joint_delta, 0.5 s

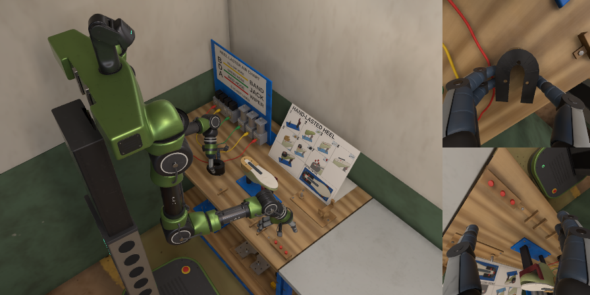R joints 10 -10 99 -7 -55 -150, 452 -271 921, 1 21 -98, -82 56 11, 126, tips 0 -75 146, 12 74 146, -12 74 147. L joints 12 8 66 27 -104 34, 445 237 843, 6 -6 -100, -66 -75 1, 58, tips 0 38 145, 12 -37 147, -12 -37 147. Torso joints 824. Base. Camera -202 -1108 2506, 32 62 -72, 86 -51 -6

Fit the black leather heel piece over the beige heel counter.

Rt500500500i500500500m500500500 L464480574431453430483t500481496i500514498m500514498 B500500500
